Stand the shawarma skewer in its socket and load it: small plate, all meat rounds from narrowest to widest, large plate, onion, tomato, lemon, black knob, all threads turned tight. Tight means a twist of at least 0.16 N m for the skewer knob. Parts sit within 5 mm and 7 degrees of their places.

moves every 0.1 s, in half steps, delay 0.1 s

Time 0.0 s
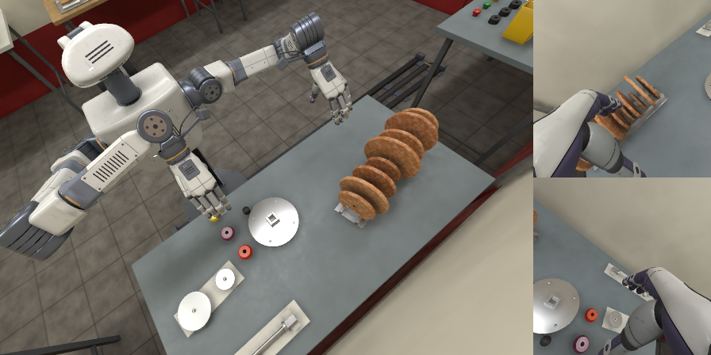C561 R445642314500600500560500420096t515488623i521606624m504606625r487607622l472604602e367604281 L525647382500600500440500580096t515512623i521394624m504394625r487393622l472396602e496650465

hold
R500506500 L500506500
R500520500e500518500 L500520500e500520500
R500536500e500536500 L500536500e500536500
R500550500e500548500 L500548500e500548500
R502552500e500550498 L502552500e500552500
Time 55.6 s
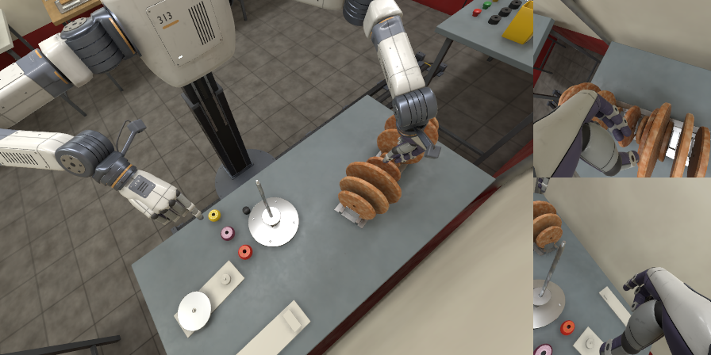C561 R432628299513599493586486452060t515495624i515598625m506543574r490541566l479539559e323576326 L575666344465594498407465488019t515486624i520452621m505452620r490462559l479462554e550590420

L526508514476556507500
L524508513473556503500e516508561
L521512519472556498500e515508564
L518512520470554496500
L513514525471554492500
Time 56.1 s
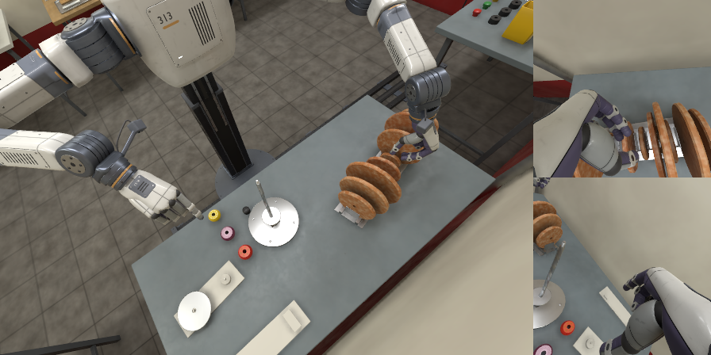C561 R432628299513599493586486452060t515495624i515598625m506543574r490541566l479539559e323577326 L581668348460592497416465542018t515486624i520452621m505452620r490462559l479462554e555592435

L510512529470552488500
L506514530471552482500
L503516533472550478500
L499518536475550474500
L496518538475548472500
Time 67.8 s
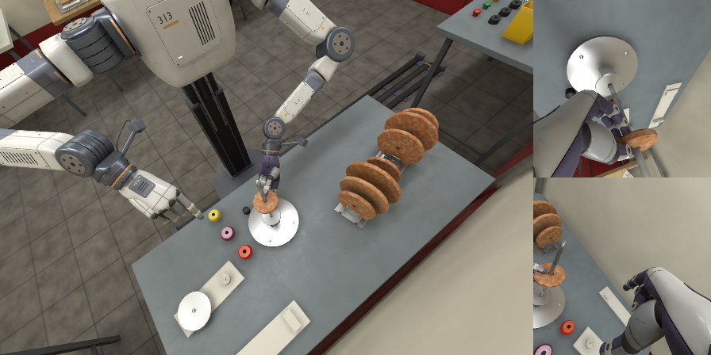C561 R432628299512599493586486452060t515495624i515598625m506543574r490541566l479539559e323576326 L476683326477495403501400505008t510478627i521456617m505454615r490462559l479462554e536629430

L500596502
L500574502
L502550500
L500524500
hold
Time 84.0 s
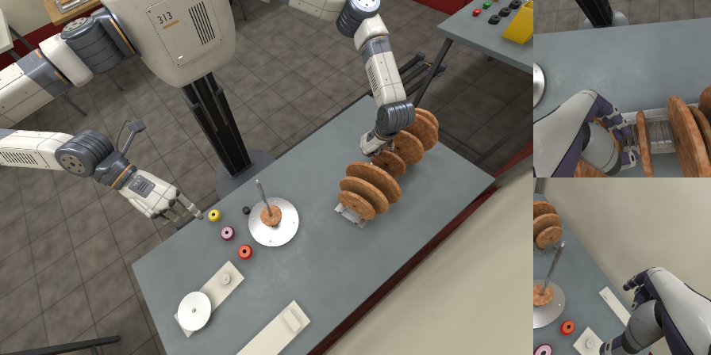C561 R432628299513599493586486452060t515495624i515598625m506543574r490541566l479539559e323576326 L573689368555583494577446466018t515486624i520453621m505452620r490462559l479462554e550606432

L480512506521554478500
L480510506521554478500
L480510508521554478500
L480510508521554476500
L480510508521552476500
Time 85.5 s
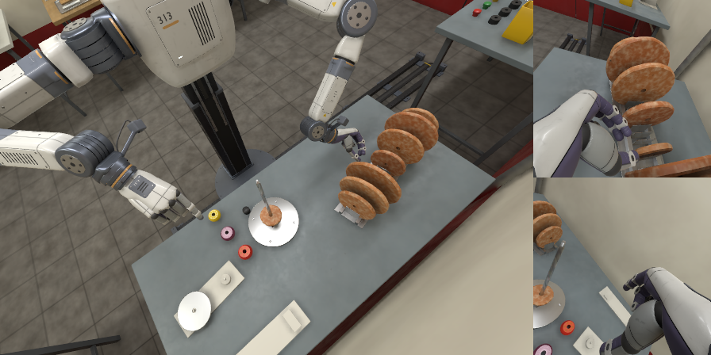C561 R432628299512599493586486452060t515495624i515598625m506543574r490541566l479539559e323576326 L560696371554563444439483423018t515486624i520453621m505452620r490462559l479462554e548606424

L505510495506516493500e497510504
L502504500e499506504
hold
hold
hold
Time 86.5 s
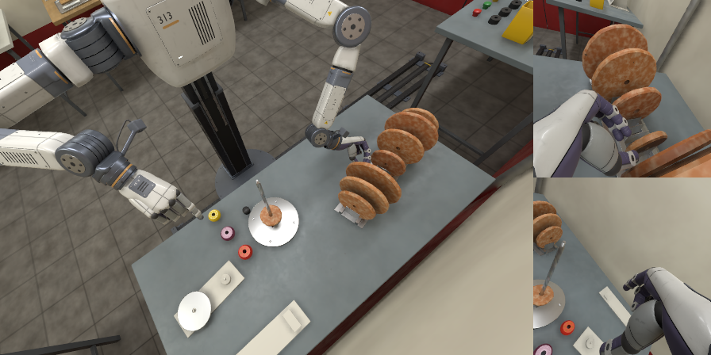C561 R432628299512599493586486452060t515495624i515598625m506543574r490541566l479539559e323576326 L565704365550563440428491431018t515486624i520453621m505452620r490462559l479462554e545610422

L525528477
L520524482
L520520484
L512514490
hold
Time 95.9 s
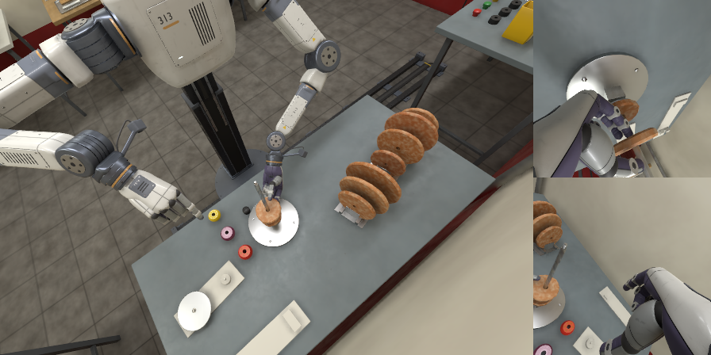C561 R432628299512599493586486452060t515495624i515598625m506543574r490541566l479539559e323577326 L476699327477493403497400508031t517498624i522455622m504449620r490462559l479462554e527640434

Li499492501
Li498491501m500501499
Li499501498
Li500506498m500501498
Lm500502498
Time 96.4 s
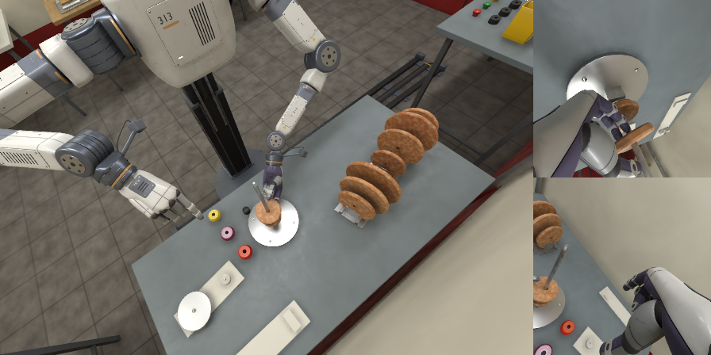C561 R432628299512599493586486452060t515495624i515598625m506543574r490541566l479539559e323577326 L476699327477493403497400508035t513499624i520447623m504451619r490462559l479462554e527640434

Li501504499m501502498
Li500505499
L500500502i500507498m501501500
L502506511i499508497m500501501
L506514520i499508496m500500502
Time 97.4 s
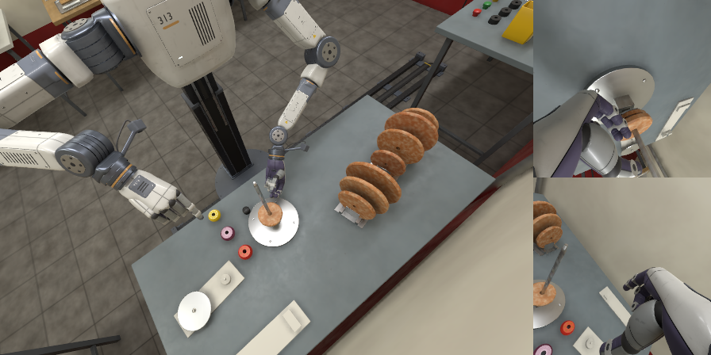C561 R432628299513599493586486452060t515495624i515598625m506543574r490541566l479539559e323577326 L479701337477493403497400508031t513499624i520454620m504452619r490462559l479462554e528641442

L570482586502512502500t501490500
L595478585505520503500t501491500
L606478579507524504500t501494500
L612474568508526502500t501496500
L616472563511526498500
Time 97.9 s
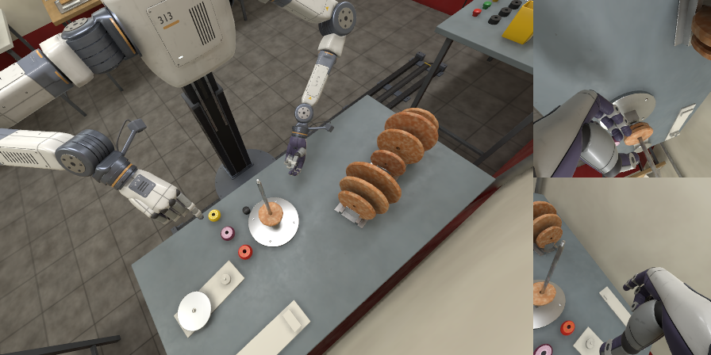C561 R432628299513599493586486452060t515495624i515598625m506543574r490541566l479539559e323577326 L500697357464497407500400504020t515487624i521453621m504452620r490462559l479462554e542627461

L619468557513526495500
L622466554514524493500
L622464550515522489500
L621462548515520485500
L621460546518520483500
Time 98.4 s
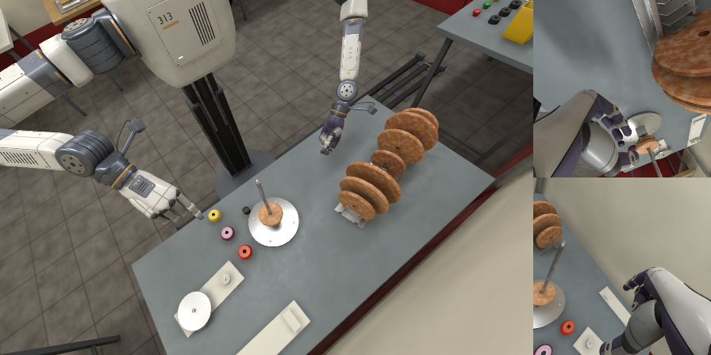C561 R432628299513599493586486452060t515495624i515598625m506543574r490541566l479539559e323577326 L530689372445510417493401492019t515486624i521453621m504452620r490462559l479462554e552605471

L620458543522518480500
L619456539525514477500
L619454537526512475500
L617454537528510471500
L617454535531508468500e509458488
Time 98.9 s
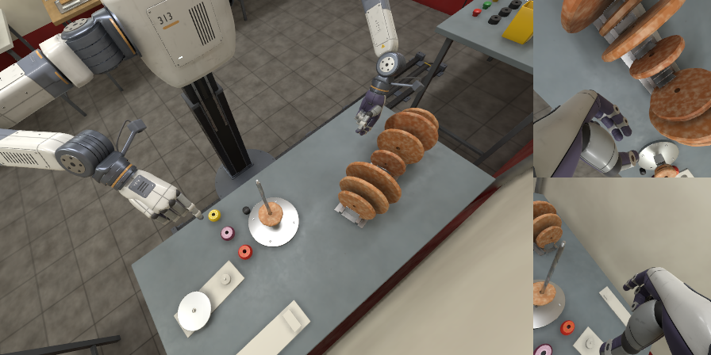C561 R432628299512599493586486452060t515495624i515598625m506543574r490541566l479539559e323577326 L561678384439538430472408474019t515486624i521453621m504452620r490462559l479462554e555591474

L618452531536506465500e508458479
L615452528541504461500e511462468
L608456522543500460500
L600462519545498460500
L589472514547496461500
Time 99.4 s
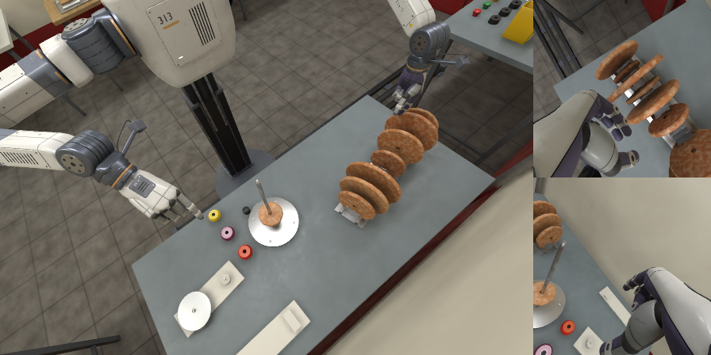C561 R432628299512599493586486452060t515495624i515598625m506543574r490541566l479539559e323577326 L591668393456576451445435448019t515486624i521453621m504452620r490462559l479462554e557581469

L580482510547494461500
L562500505545492462500
L549514502542490466500
L531530498532492474500
L515536495520496484500
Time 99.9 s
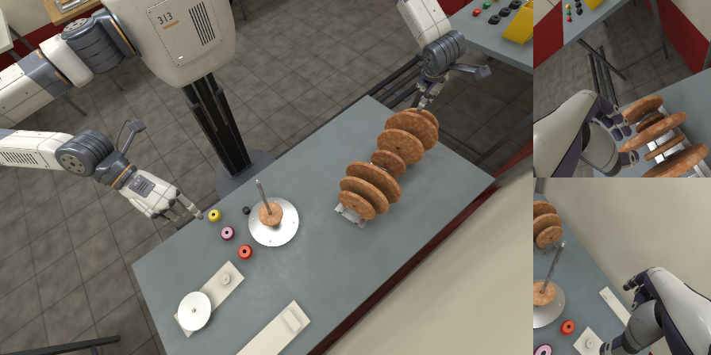C561 R432628299512599493586486452060t515495624i515598625m506543574r490541566l479539559e323577326 L610667397487598484436479426019t515486624i521453621m504452620r490462559l479462554e558578451

L505526497
L500512500
L500502502500500500500
hold
hold
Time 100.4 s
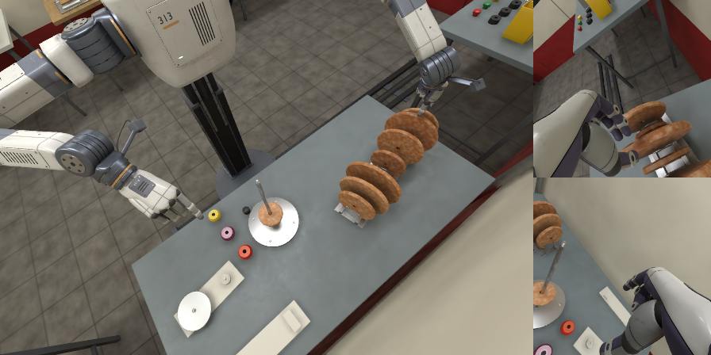C561 R432628299512599493586486452060t515495624i515598625m506543574r490541566l479539559e323577326 L611671397492599490435487425019t515486624i521453621m504452620r490462559l479462554e558581444

L498518498
L498534498
L498544498
L500540498
L500540500
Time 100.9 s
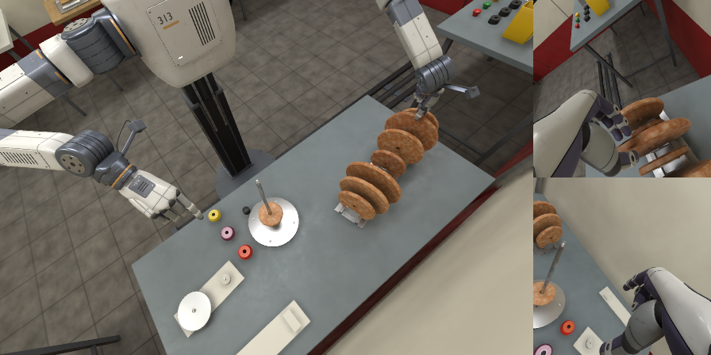C561 R432628299512599493586486452060t515495624i515598625m506543574r490541566l479539559e323577326 L611678397492599490435487425019t515486624i521453621m504452620r490462559l479462554e557584442

L500536502
L500522500
hold
hold
hold
Lt500479501i499507495m501511491
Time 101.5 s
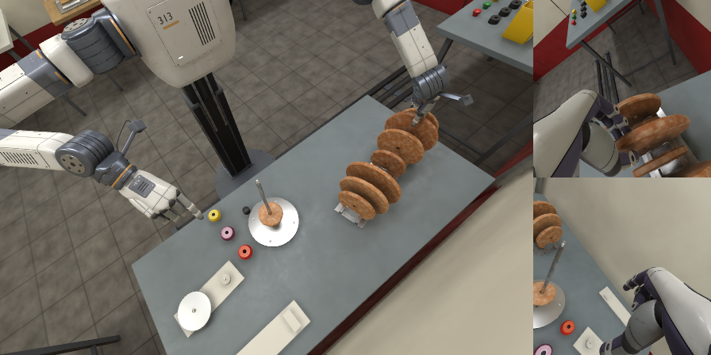C561 R432628299512599493586486452060t515495624i515598625m506543574r490541566l479539559e323577326 L611684397492599490435487425019t515486624i521453621m504452620r490462559l479462554e556589439

Lt499481501i499509494
Lt499480500i499508494m501509492
Lt498475497i498511491m501512489
Lt497471495i498512491m501513488
Lt496466492
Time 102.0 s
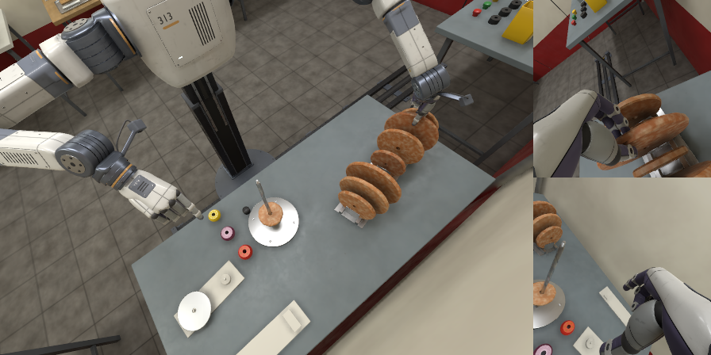C561 R432628299512599493586486452060t515495624i515598625m506543574r490541566l479539559e323577326 L611684397492599490435487425009t514479627i521456618m505455617r490462559l479462554e556589439

Lt497459488i499512492
Lt496458487
Lt496458486
hold
hold
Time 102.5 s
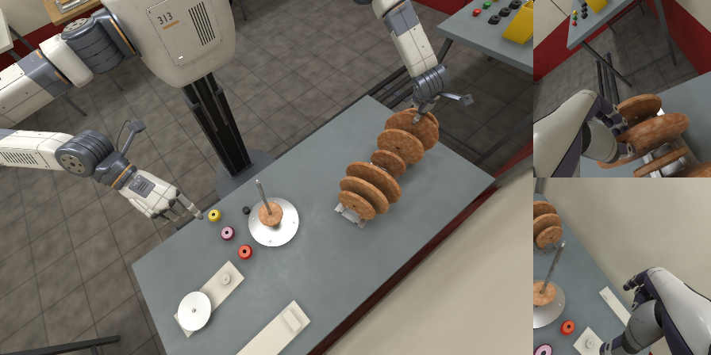C561 R432628299513599493586486452060t515495624i515598625m506543574r490541566l479539559e323577326 L611684397492599490435487425008t512476627i520454619m505453617r490462559l479462554e556589439

L500484500
L500466500e504470509
L500442498e507460516
L498420498
L498398500
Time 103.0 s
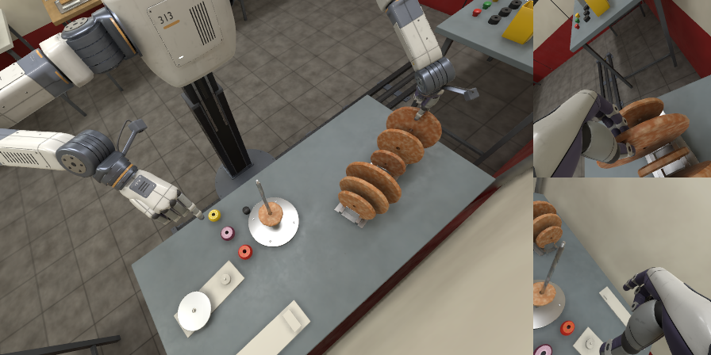C561 R433628299512599493587486452060t515495624i515598625m506543574r490541566l479539559e323576326 L611676397492599490435487425008t512476627i520454619m505453617r490462559l479462554e557584441

L500382500
L500374502
L500370500
L500370500
L493378494
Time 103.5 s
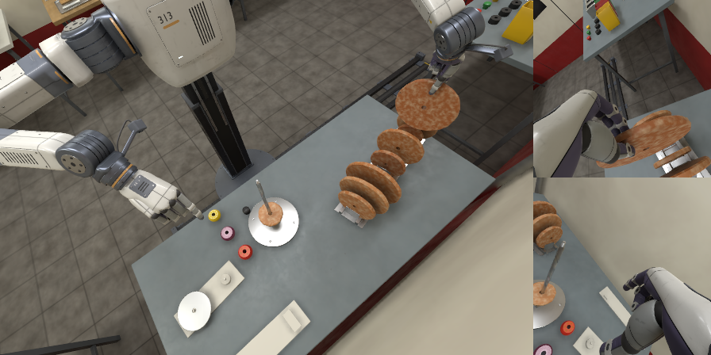C561 R433628299512599493586486452060t515495624i515598625m506543574r490541566l479539559e323576326 L611646397492599490435487425008t511476627i520454619m505453617r490462559l479462554e558570450

L465420464e494460491
L433468431
L417496407502500500500
L415500399
L419496399
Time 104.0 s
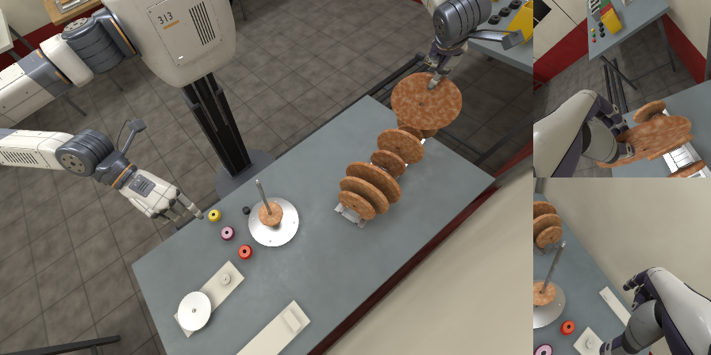C561 R432628299512599493586486452060t515495624i515598625m506543574r490541566l479539559e323577326 L598632383492599490435488425008t511476627i520454619m505453617r490462559l479462554e557562446

L423492407
L440494426
L454498444
L477500471
hold
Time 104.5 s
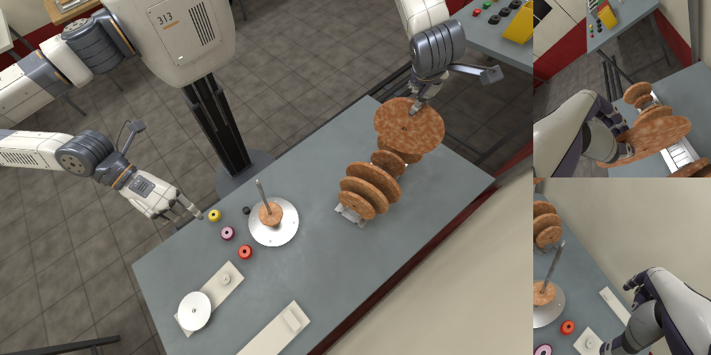C561 R432628299512599493586486452060t515495624i515598625m506543574r490541566l479539559e323577326 L582632363492599491435488425008t511476627i520454619m505452617r490462559l479462554e553562428

hold
hold
hold
hold
hold
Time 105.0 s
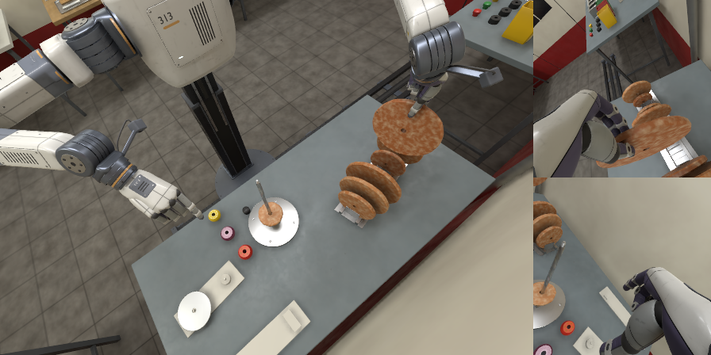C561 R432628299512599493586486452060t515495624i515598625m506543574r490541566l479539559e323577326 L582632363492599490435487425008t511476627i520454619m505452617r490462559l479462554e553562427

L498496500
L498496500
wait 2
L498520498505496495500
L497546495510494492500
L497570495509496494500
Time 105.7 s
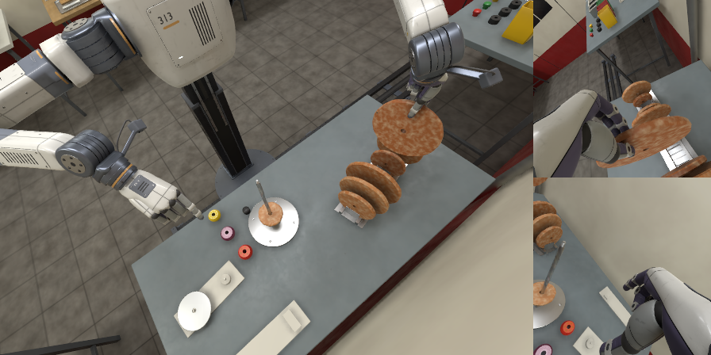C561 R432628299512599493586486452060t515495624i515598625m506543574r490541566l479539559e323577326 L582633362493599491436489424008t511476627i520454619m505452617r490462559l479462554e552563426

L498582498
L500588500e496540479
L500590502
L498586502
L498584502
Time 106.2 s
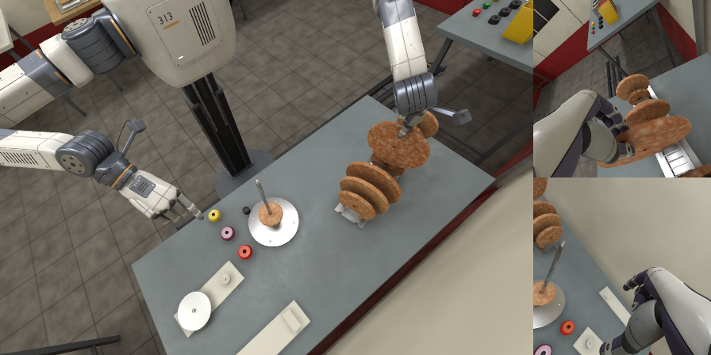C561 R433628299512599493586486452060t515495624i515598625m506543574r490541566l479539559e323577326 L582655362496600495437494422008t511476627i520454619m505452617r490462559l479462554e551573419

L500574500
L500558500
L498532502
L498508502
hold
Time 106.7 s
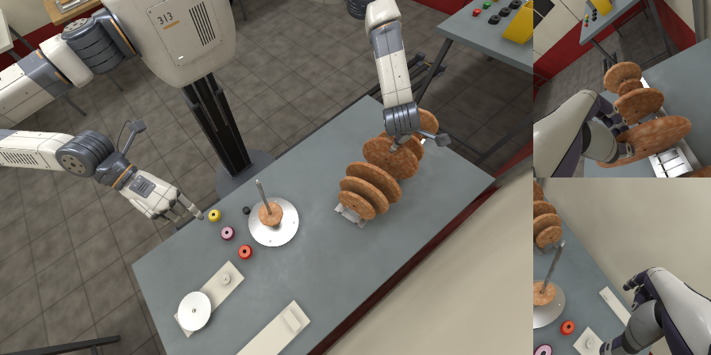C561 R433628299512599493586486452060t515495624i515598625m506543574r490541566l479539559e323577326 L581673362496600496437494422008t511476627i520454619m505452617r490462559l479462554e549584415

hold
hold
L500500500
L500504500
L500508500
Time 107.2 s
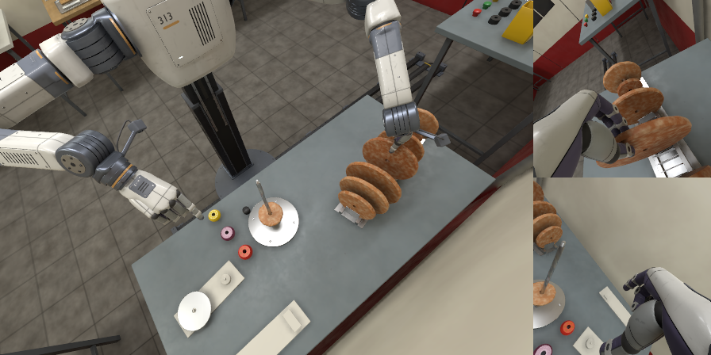C561 R432628299512599493586486452060t515495624i515598625m506543574r490541566l479539559e323577326 L581673362496600495437494422008t511476627i520454619m505452617r490462559l479462554e549584415

L498508500
L498508500
L500508500
L500510500
L500510502
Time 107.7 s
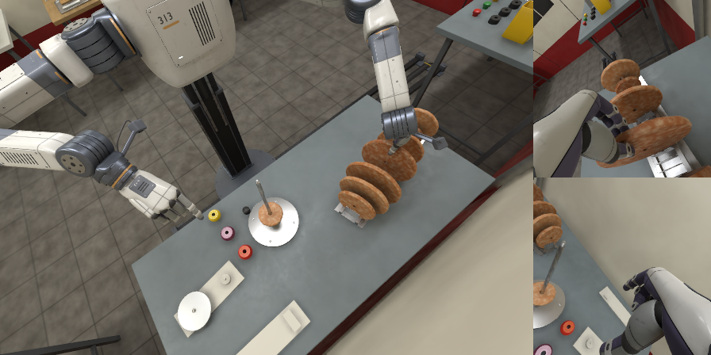C561 R432628299512599493586486452060t515495624i515598625m506543574r490541566l479539559e323577326 L581676362496600495437494422008t511476627i520454619m505452617r490462559l479462554e548586414

L500508502
L500508500
L498508500
L498508500
L500508500
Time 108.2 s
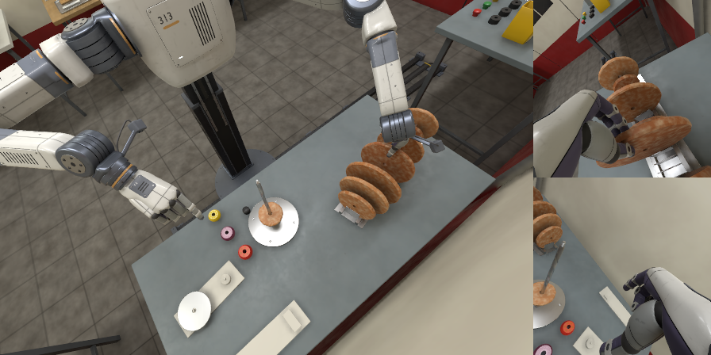C561 R432628299512599493586486452060t515495624i515598625m506543574r490541566l479539559e323577326 L581679362496600495437494422008t511476627i520454619m505452617r490462559l479462554e547588413

L500508500
L500510500
L500510500
L498510500
L500506500
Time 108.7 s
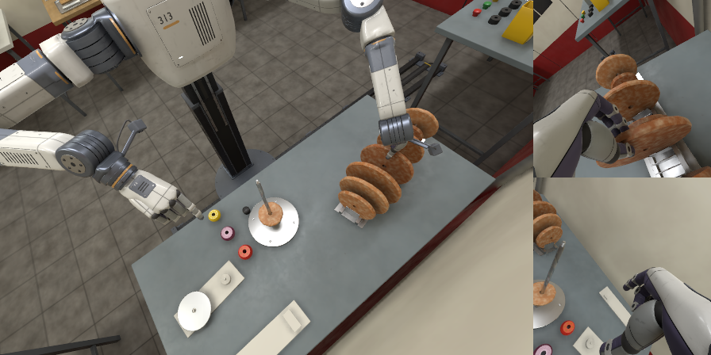C561 R432628299512599493586486452060t515495624i515598625m506543574r490541566l479539559e323577326 L581682362496600495437494422008t511476627i520454619m505452617r490462559l479462554e547590412

L500504502
L500500502
hold
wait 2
Lt502496499i500503500m500505498
Lt504521498i500503501m500499504
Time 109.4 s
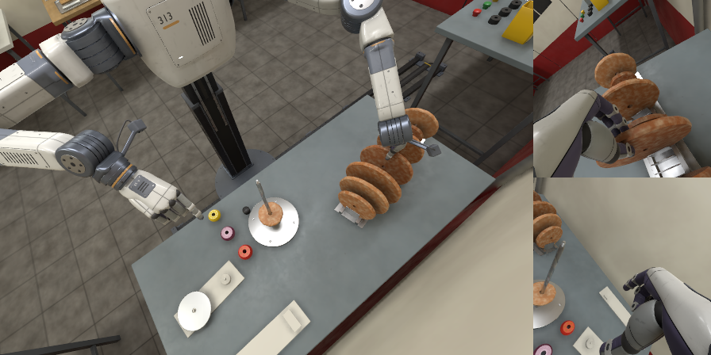C561 R432628299512599493586486452060t515495624i515598625m506543574r490541566l479539559e323577326 L581683362496600495437494422008t511476627i520454619m504453617r490462559l479462554e546591412

Lt508523497i500505500m501500503
Lt510520497i500503500m501498504
L500502500t502507498i500498502m500499501
Lt495502499i500496501m500500499
Lt493499500i500496501
